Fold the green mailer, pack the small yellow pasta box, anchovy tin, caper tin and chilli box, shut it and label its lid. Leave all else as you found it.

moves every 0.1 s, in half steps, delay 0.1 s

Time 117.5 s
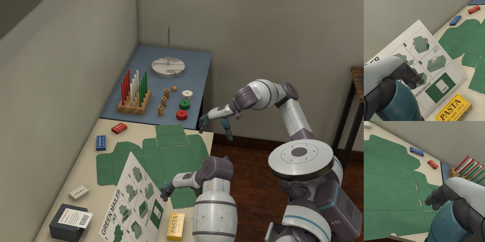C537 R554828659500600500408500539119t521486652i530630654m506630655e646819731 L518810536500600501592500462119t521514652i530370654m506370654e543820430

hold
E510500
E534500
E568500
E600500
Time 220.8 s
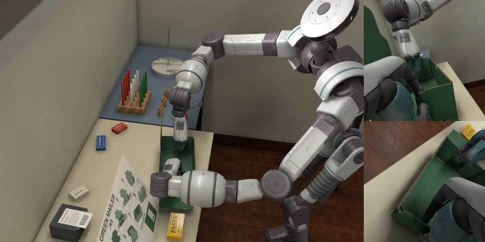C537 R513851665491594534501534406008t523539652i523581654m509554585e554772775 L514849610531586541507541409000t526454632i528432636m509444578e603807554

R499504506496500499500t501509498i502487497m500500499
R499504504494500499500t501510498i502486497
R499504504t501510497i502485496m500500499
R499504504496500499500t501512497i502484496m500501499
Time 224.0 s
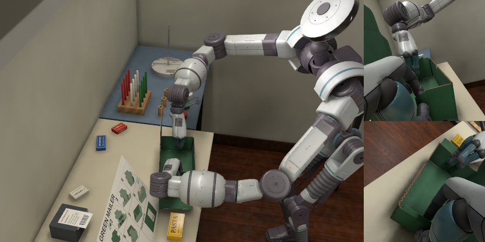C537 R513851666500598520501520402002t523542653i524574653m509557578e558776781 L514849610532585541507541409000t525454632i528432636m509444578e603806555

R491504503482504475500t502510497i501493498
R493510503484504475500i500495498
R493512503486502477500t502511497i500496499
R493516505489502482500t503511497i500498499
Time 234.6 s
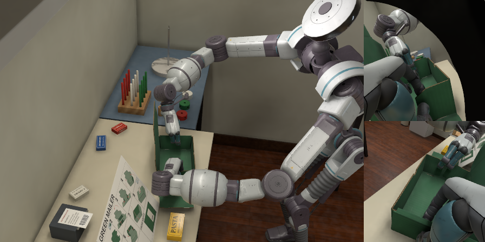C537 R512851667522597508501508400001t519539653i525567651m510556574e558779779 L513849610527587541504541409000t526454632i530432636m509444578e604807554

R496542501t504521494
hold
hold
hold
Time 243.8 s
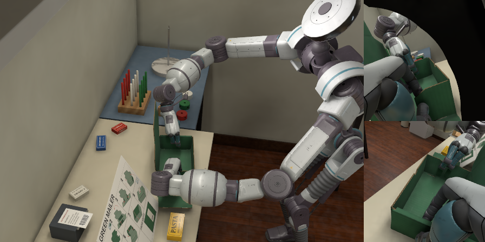C537 R512851667523597507501507400004t521539653i525570652m510556574e558780779 L513849610527587541504541409000t525453632i527432636m509444579e603807555

hold
hold
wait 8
Lt502488495i504516490
hold
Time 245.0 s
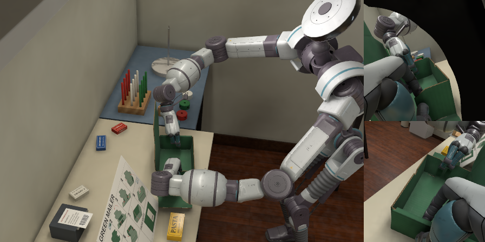C537 R512851667523597507501507400004t521539653i525570652m510556574e558780779 L513849610527587541504541409000t525453632i527432636m509444579e603807554

hold
hold
hold
hold
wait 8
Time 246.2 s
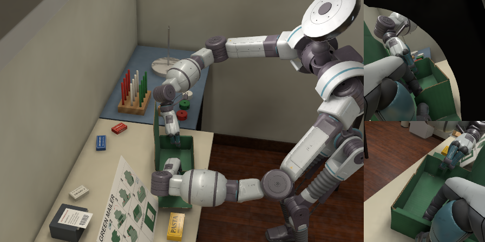C537 R512851667523597507501507400004t521539653i525570652m510556574e558780779 L513849610527587541504541409000t525453632i527432636m509444579e603807554

hold
hold
hold
hold
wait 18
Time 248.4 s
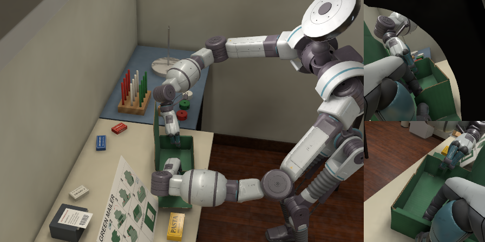C537 R512851667523597508501507400004t521539653i525570652m510556574e558780779 L513849610527587541504541409000t525453632i527432636m509444579e603807554

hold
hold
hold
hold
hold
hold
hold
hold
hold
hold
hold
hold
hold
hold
Lt501489495i504517489
hold
hold
hold
hold
hold
hold
hold
hold
hold
hold
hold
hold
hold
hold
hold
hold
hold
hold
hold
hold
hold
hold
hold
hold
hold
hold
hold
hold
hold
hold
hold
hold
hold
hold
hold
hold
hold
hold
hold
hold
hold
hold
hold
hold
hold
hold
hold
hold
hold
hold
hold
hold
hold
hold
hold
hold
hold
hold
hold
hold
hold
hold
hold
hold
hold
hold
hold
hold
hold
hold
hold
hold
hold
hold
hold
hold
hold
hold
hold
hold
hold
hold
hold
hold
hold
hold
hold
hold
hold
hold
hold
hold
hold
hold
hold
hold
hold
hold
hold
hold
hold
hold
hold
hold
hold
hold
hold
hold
Lt500489496
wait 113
Li504517488
hold
hold
hold
hold
hold
hold
hold
hold
hold
hold
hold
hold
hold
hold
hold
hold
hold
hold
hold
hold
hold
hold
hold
R497530506497502493500t502519495i500498500 Lt500492497i503513491m500500499
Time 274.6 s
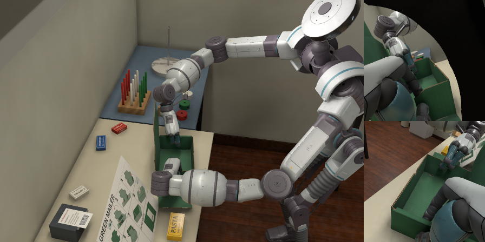C537 R512851667523597507501507400004t521539653i525570652m510556574e558780779 L513849610527587541505541409000t525454632i527432636m509444579e603807554

R497520506496502497500t502520494i500497499 L496512499t500497499i501505497m500499500
R499514504t502520494 L496510499t500501500i500500501m500500501
R500510502494502497500 L496504501i500499500
L496500501t500501500
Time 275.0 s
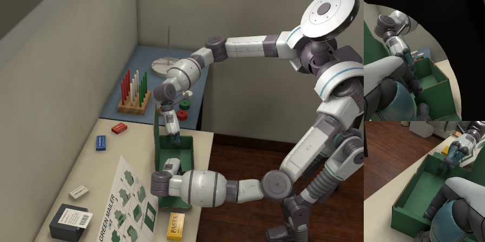C537 R512851668521597508501507400001t521540653i525567651m509557576e559780780 L513849610527587541504541409000t525455632i527431637m509444578e604807554

L498492502t500501500i500499499
L498474502t500503500i500497499
L498456500t500509502i499491499m500501504e498482486
R500510500e500498500 L498436500t500509501i499491500m500501507e499474482
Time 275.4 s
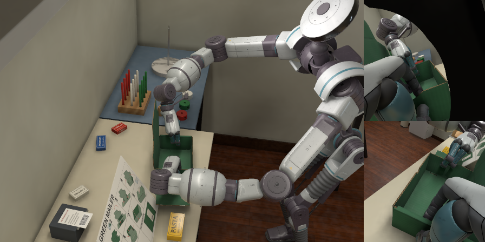C537 R511851668522597506501506400000t521542653i525568651m509557576e559780781 L512843610527587541504542409002t525458632i527427635m509444580e603805553

R500510500498502498500e500498500 L500428498500500500500t499505501i499494500m500500507e502474478
R501510504 L503438484493498507500m499500507
R503510509i500497499 L507460471485496516500t500498500m499501506
R505510517t502518495i501495499 L510474453482494523500t500499500m500501505
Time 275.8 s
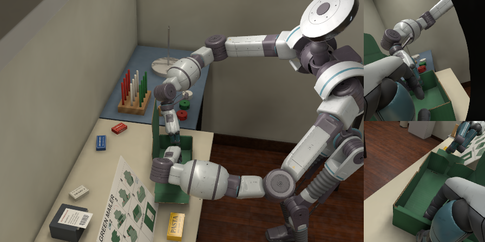C537 R511851669522597506501506400000t521544653i525569651m509557576e560779782 L513830607522591536503536407010t524463633i526421635m508445589e606800546

R508510526t502517495 L512486441485492528500m500500503
R512510537t502515496i501492498 L512508433492492525500i500501500
R515512543i501491497 L508530430501494520500m500500501
R514512549 L503556425505496517500e547514478
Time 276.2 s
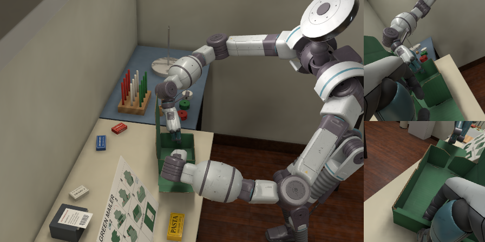C537 R513851675522597505500505400000t521546653i525570652m509556577e563779787 L514831593503595531502531405009t524462633i526421635m508446592e617799536

R512512549 L500572427505496515500e539516484
R508512534 L500554451502496511500
hold
hold
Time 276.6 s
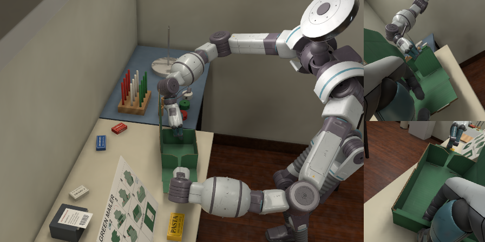C537 R515851681522597505500505400000t520545653i525570652m509556577e566778792 L514840583494594533502533406008t524462633i526421635m509446593e623801534

hold
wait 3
L500502502
hold
hold
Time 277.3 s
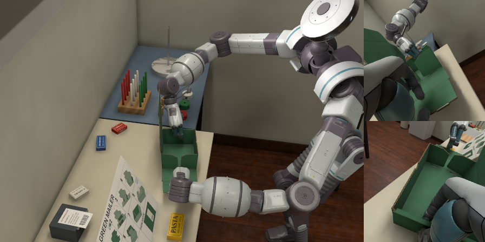C537 R515851681522597505500505400000t520545653i525570652m509556577e566778792 L514840583495594533502533406008t524462633i526421635m509446593e623801534

hold
R497508504t501507498i501495499m500500501 Lt500499500
R496506501498498498500t500501500i500499500
R496500501t500499500i500501500 L498502502
R496492501
R498478502t501500499i500502500
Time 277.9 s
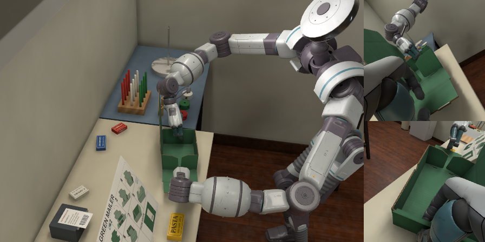C537 R515850681523597505501505400001t520542654i525571652m509556577e565779792 L514840584495594533502533406008t524462633i526421635m509446593e623801534

R500460502498500502500e500478510 Lt500501500
R503436505490500508500t500496499i499506500e513474531
R506424499480500519500t500491500i498510501m500499506e525478545
R509444473479500527500i498510502m500500508
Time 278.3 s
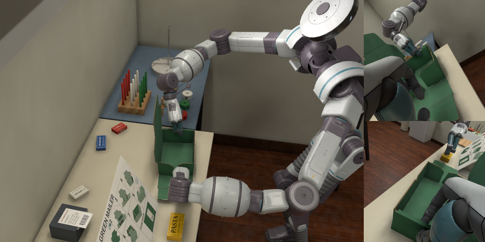C537 R514840681518598500501500400004t521541652i524575652m509556578e568774798 L514841584495594533502533406008t524462633i526421635m509446593e623801534

R506470440480502531500m499501509
R506490408487502530500m500499505
R506498397491502527500i500500501m500500504e476510463
R504502428495502515500t501500500i500499500m500500503e481504470
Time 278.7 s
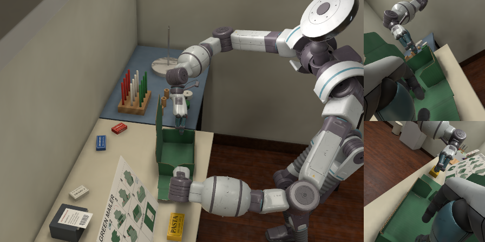C537 R515834667497599489502489401014t521534653i523584654m509555587e567775795 L514840584495594533502533406008t524463633i526421635m509446593e623801534

R503502472i500498500m500500503
hold
Rm500500502
Rm500500502
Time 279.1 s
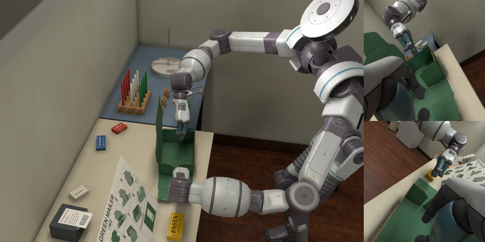C537 R515834661492599487501487401014t521534653i523582655m509555591e566775794 L514840584495594533502533406008t524463633i526421635m509446593e623801534

hold
R498502498 L500502498
R498502498
Rm500500501
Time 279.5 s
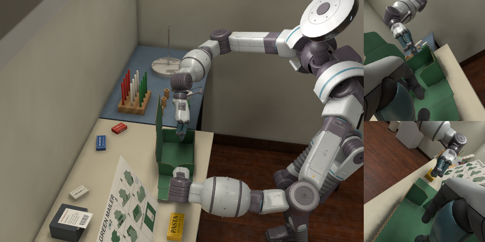C537 R515834660492599487501487401014t521534653i523582655m509555592e566776793 L514841584495594533502533406008t524463633i526421635m509446593e623801534

hold
hold
hold
R494546497500502502500 L478510523504502499500
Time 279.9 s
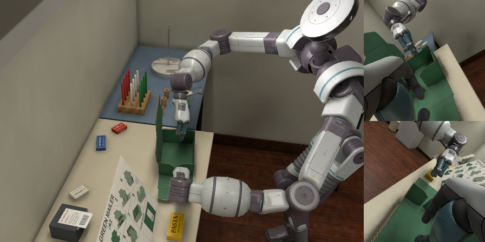C537 R515834660492599487501487401013t521534653i523582655m509555593e566776793 L514841584495594533502533406008t524463633i526421635m509446593e623801534

R489590492500506502500 L456518545508504499500
R489604494502506500500e501542482 L446526564508506499500
R489582496e500528486 L452526567506504501500
R496558497500502502500e504522490 L469526572504502501500
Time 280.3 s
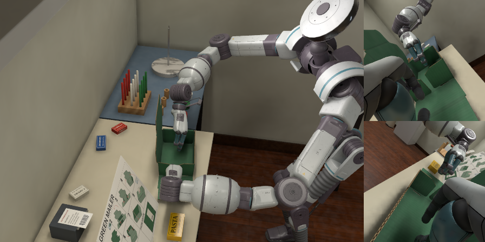C537 R512852659492599488498488401013t521534653i523582655m509555593e566783790 L504845595496592538499538408008t524463633i526422635m509446593e612805544

R502542498e505518493 L481522574504502501500
R502528500 L490524583
R500522502500500500500 L493526590
R500524502t500499501 L493522578
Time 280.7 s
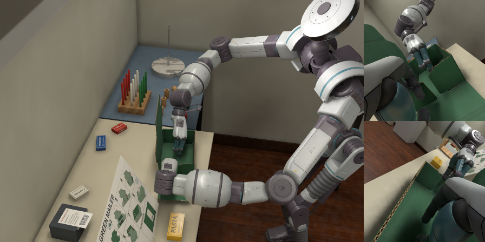C537 R513856659490599488498488401012t521536652i523582655m509555593e567785789 L502850613497592540499540408008t524463633i526422635m509446593e607809553

L494510558e494510513
L494506537
Rt501496501 L496502522
Rt501496501 L498496489
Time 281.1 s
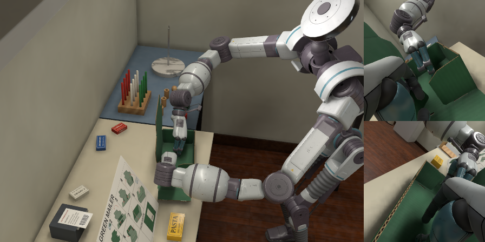C537 R513856659491599489498488401012t521536652i523582655m509555593e566785789 L501851622497592540499540408008t524463633i526422635m509446593e606811555

Rt501496502 L502490456
Rt501495502 L505486424
L510488408
Rt501494502 L512494407e521480463
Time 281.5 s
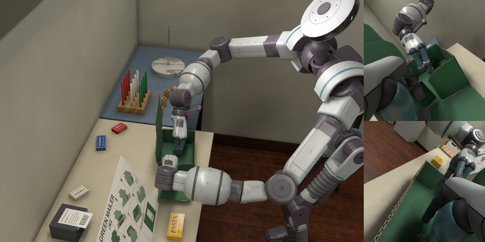C537 R513856659491599489498488401012t521536653i523582655m509555593e566785789 L503848608496592540499540408008t524463633i526422635m509446593e609809550

L512500417498500500500
L514504421
Rt501494501 L517506424496500499500
L519510424496500499500
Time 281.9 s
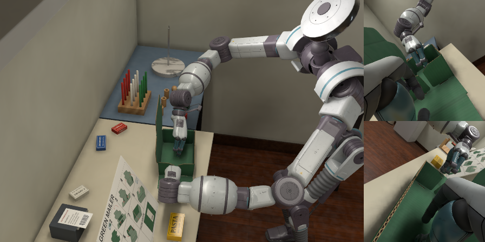C537 R513856659491599489498489401012t521536653i523582655m509555593e566785789 L507848591496592539499539408008t524463633i526422635m509446593e614806544

Rt501493501 L520512430494500499500
L512510455
hold
Rt502493501 L496502499
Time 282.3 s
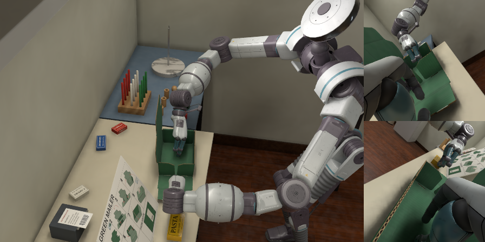C537 R513856659490599489498489401013t521535653i523582655m509555593e566785789 L510850581495593536499536407008t524463633i526422635m509446593e617805540

hold
Rt502493502
Rt501492502
L496502499
L494502499
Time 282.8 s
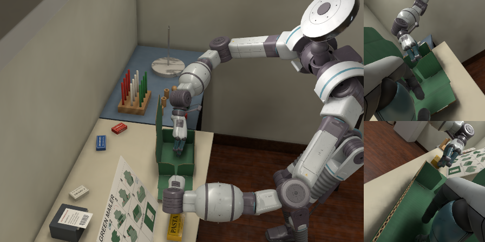C537 R512856659490599489498488401013t521535653i523582655m509555593e566785789 L510850582496593536499536407008t524463633i526422635m509446593e616805541

hold
hold
Rt501492502
hold
Rt502491502 L498514500502500498500e498498502
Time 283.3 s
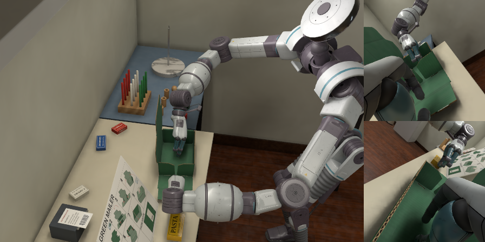C537 R512856659490599489498488401013t521535653i523582655m509555593e566785789 L509850582496593536499536407008t524463633i526422635m509446593e616804541

L498536500506500499500e494506509
L496546499508502499500e493514515
L498542500506502499500e493516515
L495522503
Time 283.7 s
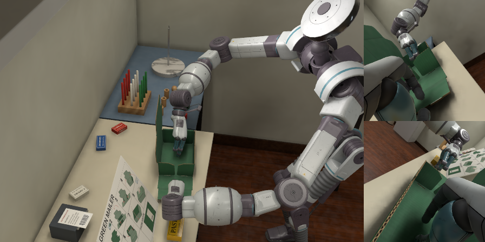C537 R512856659490599489498488401013t521535653i523582655m509555593e566785789 L509857582496591541498541409008t524462633i526422635m509446593e615806543

L497512506
Rt501491502 L498512512502500500500
R500524502 L497512516
L497502518
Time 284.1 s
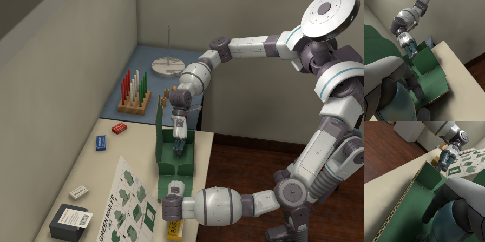C537 R513856658490599489498488401014t521534653i523582655m509555593e566785789 L509857583496591540498540408009t524463633i526422635m509446593e615807543

Rt502491502 L497484518t500499501
L496462522504500499500
L497446528504500499500t500499500
L497440540504500499500
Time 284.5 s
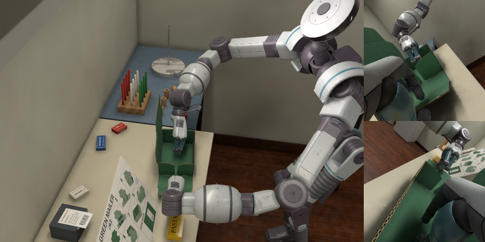C537 R512856658490599489498488401013t522534654i523582655m509555593e566785789 L509850588496591542498542409008t524463634i526422635m509446593e616807542

L497440550e501490492
L498442560498500500500e499486492
L498444569490500500500t500499499
Rt501491501 L497448575484500501500
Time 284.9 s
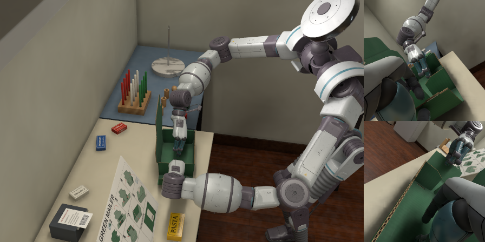C537 R512856658490599489498488401014t522534654i523582655m509555593e566785789 L510837600496592539498539408009t524463633i526422635m509446593e616804541

L499454579482500501500
L498462583484500499500
L497470587486500500500e472484511
L497466566490500500500t500498500
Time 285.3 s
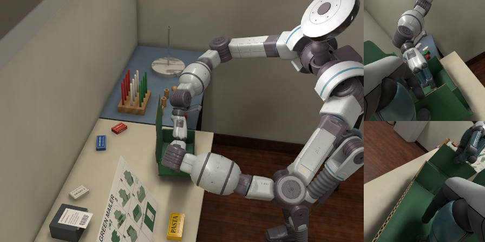C537 R512856658490599489498488401014t521534653i523582655m509555593e566785789 L510828616496596527498527404009t524463633i526422635m509446593e611800542

L496450526494500501500
L492440488498500500500t500498500
L493442470
L493460456500500500500
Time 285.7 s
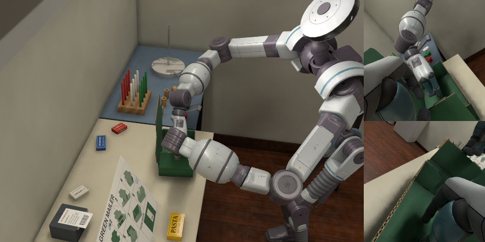C537 R512856658490599489498488401014t521534653i523582655m509555593e566785789 L510816617496597523498523403007t524461633i526422635m509446593e608795541

L496484438t500501500
L496502420
L496510408502500498500e523486475
L497514402e523486474
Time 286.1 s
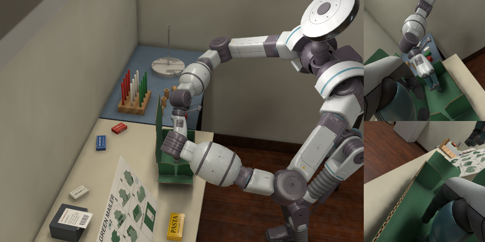C537 R512856658490599488498488401014t521534653i523582655m509555593e566785789 L510814602495597524498524403008t524462633i526422635m509446593e611792537

L500518396502500500500e523488475
L500522394502500500500e522492479
L498522392502500500500e517490483
L498522416502500500500e512494490
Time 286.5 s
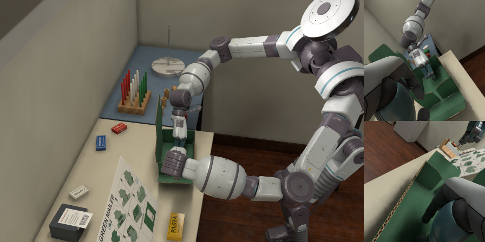C537 R512856658490599489498488401014t521534653i523582655m509555593e566785789 L510818580495596526498526403008t524462633i526422635m509446593e616790532

L497512457
hold
Rt501492502
hold
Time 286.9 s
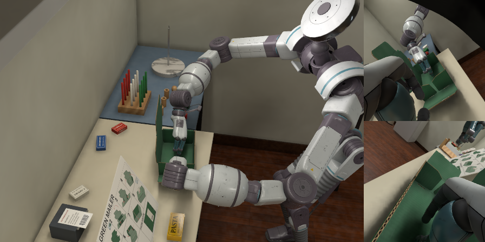C537 R512856658490599489498488401014t521534653i523582655m509555593e566785789 L510819574494596527498527404008t524462633i526422635m509446593e616790532

hold
hold
Lt500504505i498494507
Lt500517516i496479517
Lt502536520i496461518
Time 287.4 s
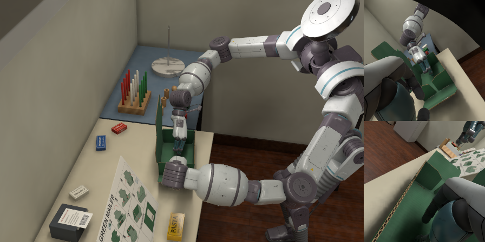C537 R512856658490599489498488401014t521534653i523582655m509555593e566785789 L510819574494596526498526404012t524465636i525418640m509446593e616790532

Lt500539514i498462509
Lt500528505i500472500
Rt501492501 Lt496517499
Lt497509498
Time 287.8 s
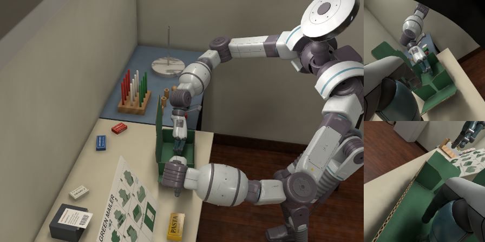C537 R512856658490599489498488401014t521534653i523582655m509555593e566785789 L510819574494596526498526404077t524506654i522373653m509446593e616790532

hold
hold
Lt500494501i500502500
Lt500490501i500505501
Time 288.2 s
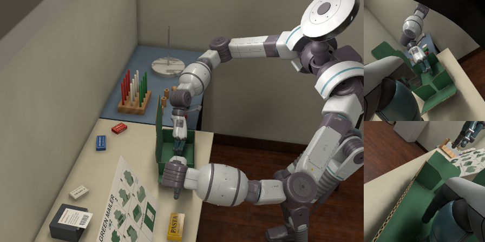C537 R512856658490599489498488401014t521534653i523582655m509555593e566785789 L510819574494596526498526404083t522512652i522371653m509446593e616790532

Lt500488501i500507502
Lt499489500i499509501
Lt499489500i499510501
Rt501493502 Lt500489500i500511500
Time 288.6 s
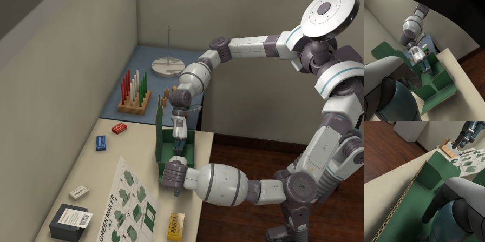C537 R512856658490599489498488401014t521534653i523582655m509555593e566785789 L510819574494596526498526404062t521497653i521382655m509446593e616790532

Lt500489500i500510500
Lt500489500i500511500
Lt500490500i500511500
Lt500497500i500511500
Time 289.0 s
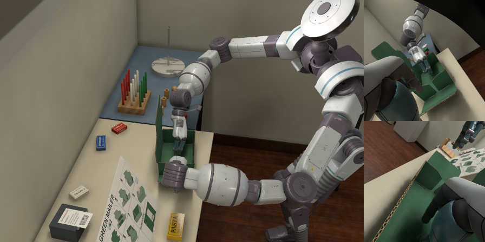C537 R512856658490599489498488401013t521534653i523582655m509555593e566785789 L510819574494596526498526404042t521484653i521396655m509446593e616790532

Lt500498500i500505500
Lt500498500i500504500
Li500504500
Lt500501500i500501500
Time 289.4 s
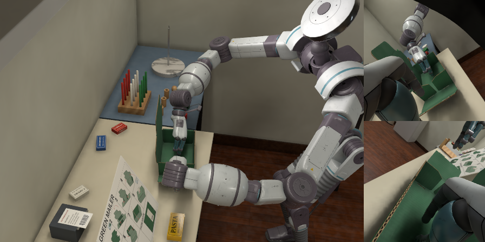C537 R512856658490599489498488401013t521534653i523582655m509555593e566785789 L510819574494596526498526404035t521481653i521404655m509446593e616790532

L496508499t500499500i500502500
L497524495502500500500i500500499
L497546491504500499500t500499500i500501500
L498570487506498499500i500499500
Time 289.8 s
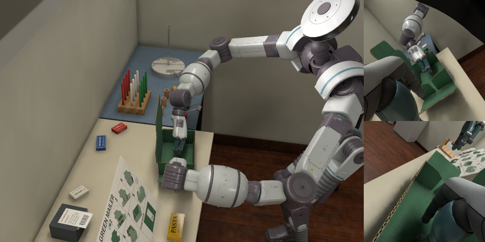C537 R512856659490599489498488401013t521535653i523582655m509555593e566785789 L510823573494596528498528404035t521480653i521404654m509446593e617792533

L498584489510498500500
L498590498514500498500
L498580512518500499500e498536522
Rt502492501 L498534544518500499500
